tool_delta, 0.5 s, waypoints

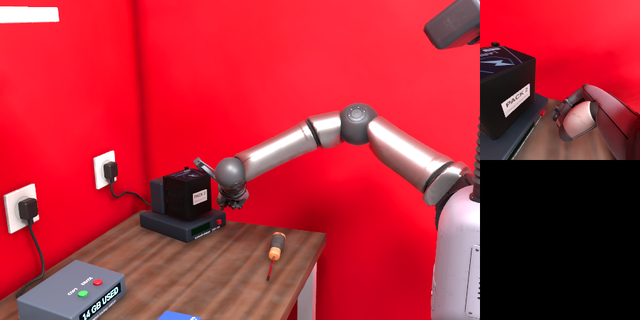R -51 466 1248, -45 81 37, 64 0 77, 0, tips 18 37 68, 15 39 104, 5 37 62, -9 34 56. Camera 1392, 0 26 96, 100 2 0

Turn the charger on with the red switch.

R492500548500500500500t500500500i500501500m500500500r500500500
